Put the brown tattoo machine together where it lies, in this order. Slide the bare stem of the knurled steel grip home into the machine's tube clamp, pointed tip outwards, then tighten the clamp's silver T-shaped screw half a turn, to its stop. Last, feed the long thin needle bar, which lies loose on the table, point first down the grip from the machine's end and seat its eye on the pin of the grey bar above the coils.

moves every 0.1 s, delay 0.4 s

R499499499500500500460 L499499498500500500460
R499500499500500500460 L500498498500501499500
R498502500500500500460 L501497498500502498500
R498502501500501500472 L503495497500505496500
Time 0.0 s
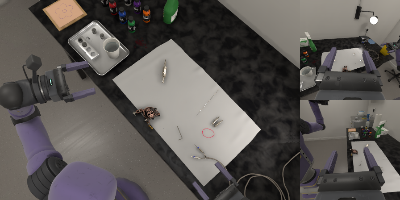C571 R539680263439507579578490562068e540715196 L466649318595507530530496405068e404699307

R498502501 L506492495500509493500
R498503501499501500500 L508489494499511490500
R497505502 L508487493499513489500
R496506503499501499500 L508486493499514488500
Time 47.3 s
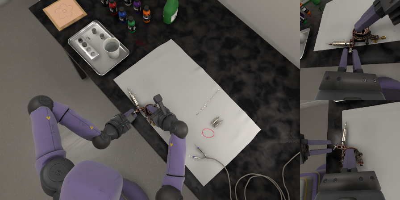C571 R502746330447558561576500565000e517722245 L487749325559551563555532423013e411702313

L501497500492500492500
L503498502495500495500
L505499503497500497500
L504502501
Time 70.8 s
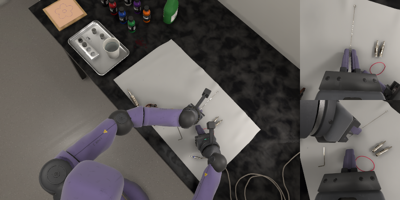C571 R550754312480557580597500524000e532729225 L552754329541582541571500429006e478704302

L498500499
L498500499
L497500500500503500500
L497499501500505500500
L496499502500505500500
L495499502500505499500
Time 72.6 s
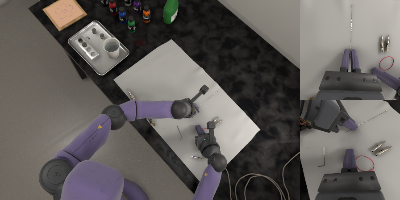C571 R550754312480557580597500524000e532729225 L550754333548582532555500417006e472705307

hold
hold
hold
L499499497500495500494
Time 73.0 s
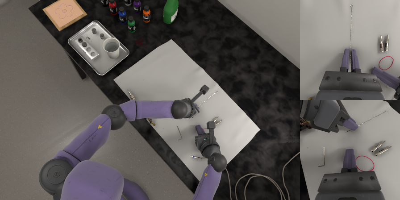C571 R550754312480557580597500524000e532729225 L550754332548582531555500416006e472704307

L499499497501491500500
L499500497501494500500
L498500498
hold
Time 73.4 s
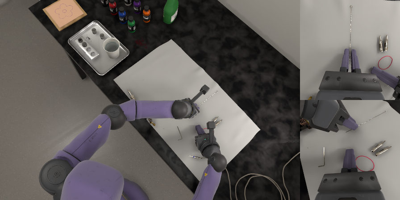C571 R550754312480557580597500524000e532729225 L550754332547582533558499418002e473704307

hold
hold
L498500499500500501500
hold
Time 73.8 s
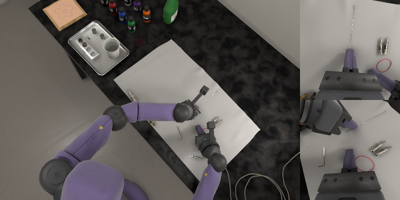C571 R550754312480557580597500524000e532729225 L550754332545582536562500421000e473704306

hold
L498500499
L498500498
L497500497
L495499496e500497501
L494499496
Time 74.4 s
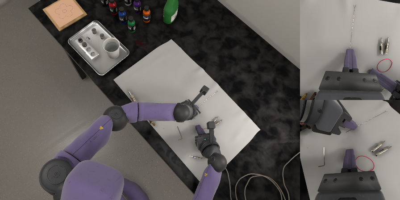C571 R550754312480557580597500524000e532729225 L550754332545582536562501421000e474705306

L493499495
L493499494
L493499494499500500500
L493499494
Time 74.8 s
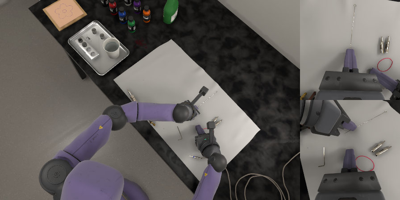C571 R550754312480557580597500525000e532729225 L549754331545582536562501421000e472703307

L493499494
L494499495
L495499496
L496499497
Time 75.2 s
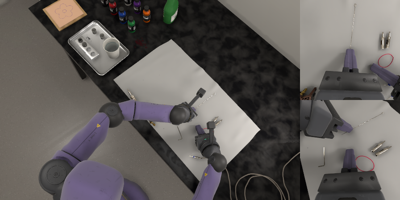C571 R550754312480557580597500525000e532729225 L546754329545582535562500421000e469703309

hold
L498500498
hold
hold
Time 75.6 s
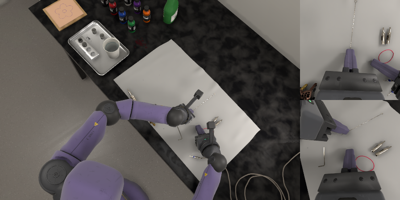C571 R550754312480557580597500524000e532729225 L544754328545582535562500421000e467703311

hold
hold
L499499498
L497499496
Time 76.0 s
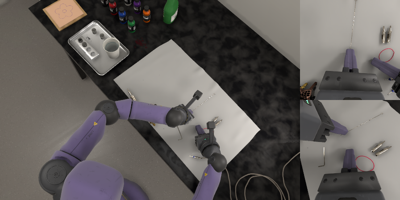C571 R550754312480557580597500524000e532729225 L544754327545582535562500421000e467703311

L495499495
L493499495
L492499494
L492500493
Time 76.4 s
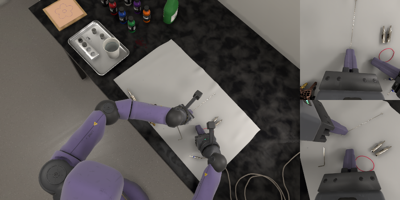C571 R550754312480557580597500524000e532729225 L543754327545582535562500421000e467703311

L492500494
L493499494
L493499493
L492500493
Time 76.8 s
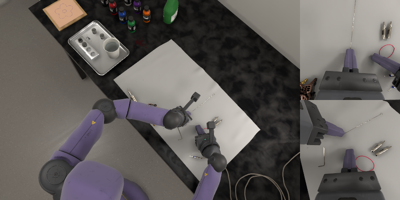C571 R550754312480557580597500525000e532729225 L540754325545582535562500421000e464703312

L492500493
L492499494
L493499494
L494500494
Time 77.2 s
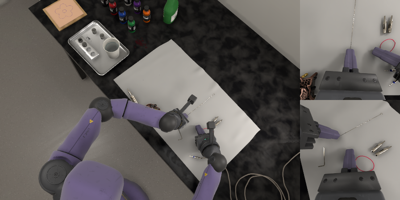C571 R550754312480557580597500525000e532729225 L538754322545582535562500421000e462703314

L494500495
L495499495
L497499496
L498500498
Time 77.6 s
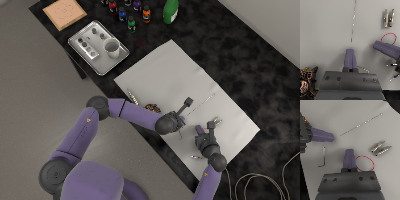C571 R550754312480557580597500524000e532729225 L535754320545582535562500421000e459703315

hold
L499499499
hold
hold
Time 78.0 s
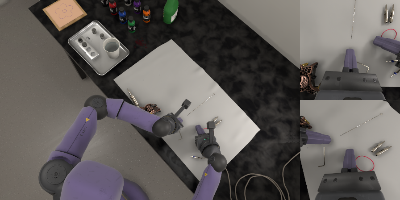C571 R550754312480557580597500524000e532729225 L533754319545582535562500421000e458703315

hold
hold
hold
L500500499
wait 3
L502496501
L505493503
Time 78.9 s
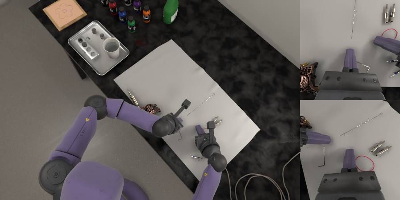C571 R550754312480557580597500524000e532729225 L533755319545582535562500421000e458703315

L509493507501500499500
L514496511503500497500
L522498517503500496500
L528499522504500495500
L530499523505500494500
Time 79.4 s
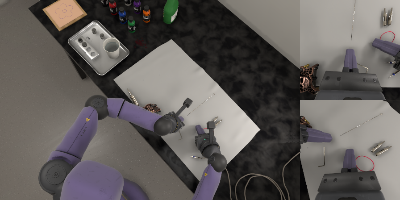C571 R550754312480557580597500524000e532729225 L536752322545581536562500421000e460702314

L529499523505500494500
L525499519504500495500
L519499515503500496500
L513499510503500497500
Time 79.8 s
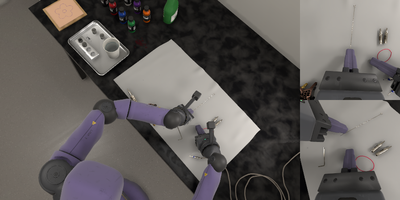C571 R550754312480557580597500524000e532729225 L549753332551576540562500421000e468704310

L507500505502500498500
L501501501
L497501498
hold
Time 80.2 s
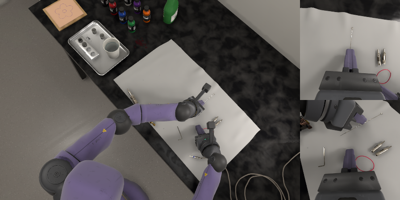C571 R550754312480557580597500524000e532729225 L557753338554572543562500421000e478706302

hold
hold
L497499497
hold
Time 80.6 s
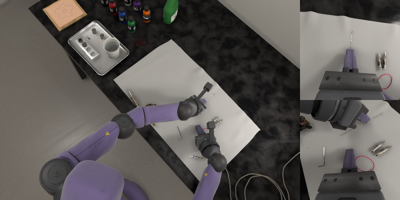C571 R550754312480557580597500524000e532729225 L558754338555571543562500421000e479707300

L497499498501499499500
L498500497
L498500497
L497500497
L496499497
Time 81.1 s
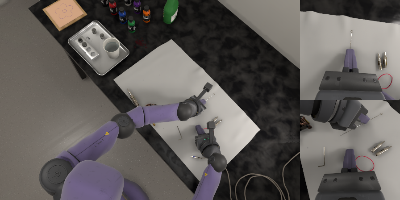C571 R550754312480557580597500525000e532729225 L558754338555571544562500422000e479707301

L496499496
L495499496
L493499495
L492499494
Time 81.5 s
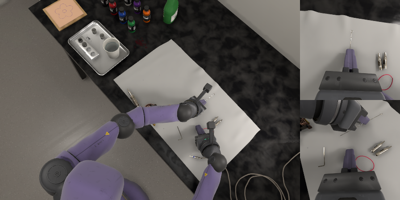C571 R550754312480557580597500525000e532729225 L558754338555570545563500422000e479707301

L493499494
L493499494
L493499494
L493499495
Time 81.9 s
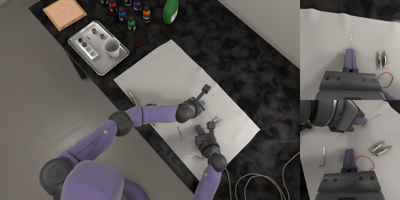C571 R550754312480557580597500525000e532729225 L556754337555570545563500422000e476707304

L494499495
L494500495
L495500496
L497499497e502498500
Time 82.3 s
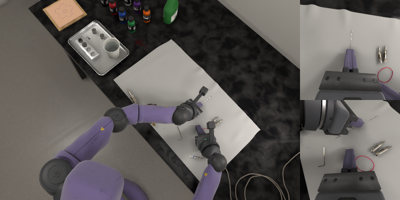C571 R550754312480557580597500525000e532729225 L554754335555570545563500422000e473707306

Le503498499
hold
hold
L498499498
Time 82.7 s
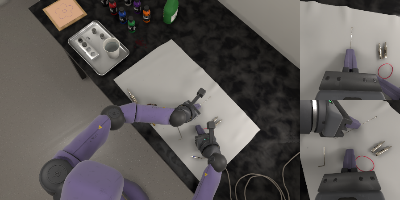C571 R550754312480557580597500524000e532729225 L552754333555570545563500422000e471706308

L496499496
L495500495
L494500495
L493499494499499500500
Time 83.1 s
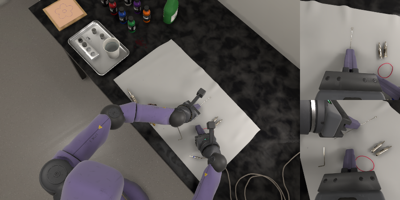C571 R550754312480557580597500524000e532729225 L552754333555571544563500422000e471706308

L492499493
L492499493500500500500
L492500494
L492500493
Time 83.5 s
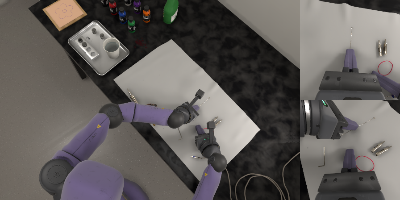C571 R550754312480557580597500524000e532729225 L549754331555571544563500422000e469706309

L492499493
L493500493
L493500493
L492499493
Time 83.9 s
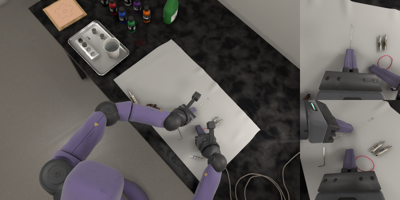C571 R550754312480557580597500524000e532729225 L547754329555571545563500422000e466706311

L492499493
L493500494
L494500495
L496500496
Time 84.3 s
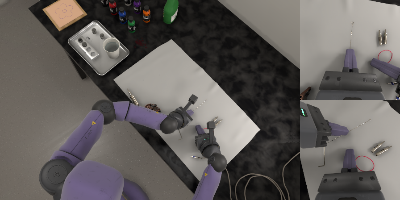C571 R550754312480557580597500524000e532729225 L543754326555571544563500422000e463706312

L497500497
hold
hold
hold
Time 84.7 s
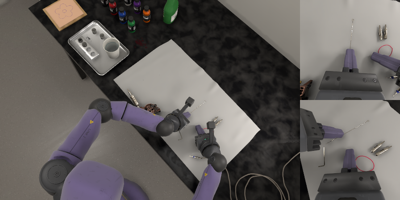C571 R550754312480557580597500524000e532729225 L541754324555571544563500422000e461706313

hold
L499499499
hold
hold
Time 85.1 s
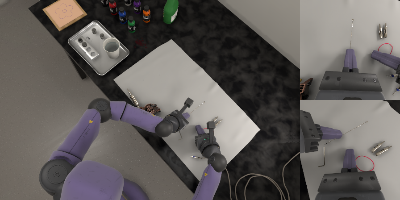C571 R550754312480557580597500524000e532729225 L540754324555571544563500422000e461706313

hold
hold
hold
hold
